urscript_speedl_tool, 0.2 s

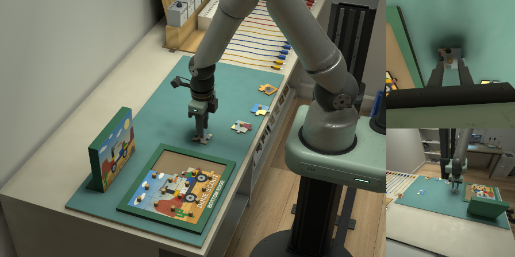R 19 1061 1358, 0 100 0, 37 0 93, 27. Camera 1115, -1 62 79, 100 1 0

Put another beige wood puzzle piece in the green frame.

speedl(in_tool([-0.001, -0.001, 0.007, 0.00, 0.00, 0.00]), a=5)
rq_move(191)
